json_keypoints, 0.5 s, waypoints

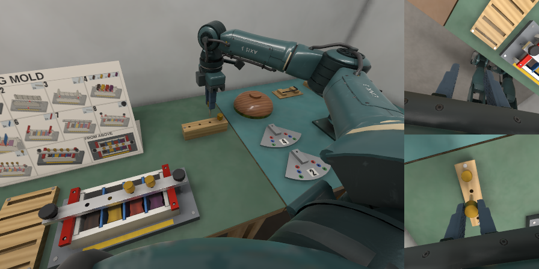R 515 -340 130, -1 -1 -100, -97 24 0, 21. L 328 311 242, 0 0 -100, 16 -99 0, 42. Base. Camera 99 -44 470, 61 -39 -69, -53 -85 0
{"right": {"points": [515.3, -339.2, 250.4, 534.4, -344.8, 130.4, 494.9, -335.0, 130.5]}, "left": {"points": [328.1, 310.8, 362.0, 332.7, 280.0, 242.0, 322.7, 341.2, 241.9]}, "base": [0.0, 0.0, 0.000]}

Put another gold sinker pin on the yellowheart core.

{"right": {"points": [484.9, -260.1, 291.1, 493.9, -263.3, 171.0, 474.2, -258.4, 171.1]}, "base": [0.0, 0.1, 0.000]}
